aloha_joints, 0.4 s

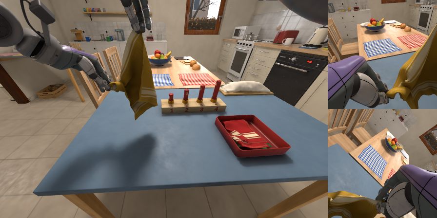R joints 167 -3 -82 54 -101 105 -133, 585 44 344, 1 -24 -97, 100 1 1, 0, tips 16 43 122, 22 55 125, 4 52 123, -13 51 122. L joints 136 60 -70 107 88 -69 60, 584 158 193, 1 -49 -87, -100 -1 0, 0, tips 14 -41 125, 23 -51 126, 5 -47 125, -12 -47 122. Torso joints 203. Base. Camera 234 -4 338, 82 -4 -57, -5 -100 0
[2.366, 1.047, -1.225, 1.869, 1.531, -1.197, 1.051, 0.00, 0.014, -0.041, 0.125, 0.023, -0.051, 0.126, 0.005, -0.047, 0.125, -0.012, -0.047, 0.122, 2.920, -0.048, -1.438, 0.944, -1.761, 1.826, -2.325, 0.00, 0.016, 0.043, 0.122, 0.022, 0.055, 0.125, 0.004, 0.052, 0.123, -0.013, 0.051, 0.122, 0.203, 0.000, 0.000, 0.000]

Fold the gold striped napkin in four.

[2.427, 1.034, -1.225, 1.831, 1.494, -1.300, 0.982, 0.00, 0.017, -0.060, 0.118, 0.020, -0.039, 0.121, 0.005, -0.042, 0.123, -0.012, -0.048, 0.122, 2.888, 0.032, -1.427, 1.073, -1.770, 1.786, -2.242, 0.00, 0.017, 0.058, 0.115, 0.020, 0.043, 0.120, 0.004, 0.050, 0.122, -0.013, 0.050, 0.122, 0.203, 0.000, 0.000, 0.000]
